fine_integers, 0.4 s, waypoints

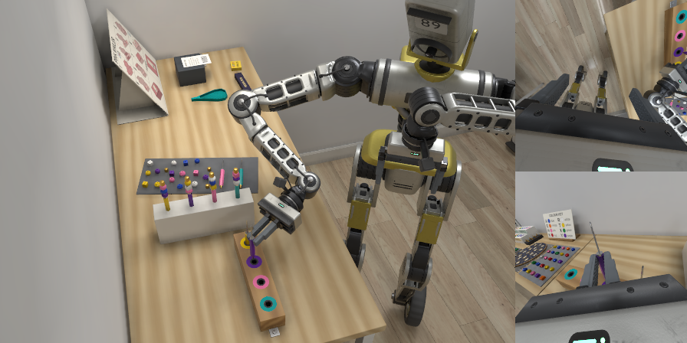R 496 -365 144, 86 -47 -20, -48 -88 0, 12. L 402 -33 340, 0 0 -100, 0 -100 0, 110. Base. Camera 1224 -125 1113, -69 -21 -69, -28 96 -2
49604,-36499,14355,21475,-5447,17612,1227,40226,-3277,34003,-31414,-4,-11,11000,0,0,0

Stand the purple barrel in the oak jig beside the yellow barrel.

49546,-36540,13614,21483,-5390,17629,27,40219,-3270,34000,-31415,-5,-5,11000,2,0,3
